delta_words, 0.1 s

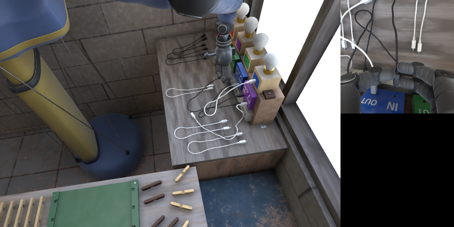R 173 797 762, 5 99 -15, -11 15 98, 4, tips 0 -15 158, 15 9 160, -15 13 159. Camera 1683, -8 81 58, 100 10 0

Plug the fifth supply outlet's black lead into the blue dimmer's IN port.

R right 14 down 4 tipaway 0 close 3t500513493i500489495m500488494
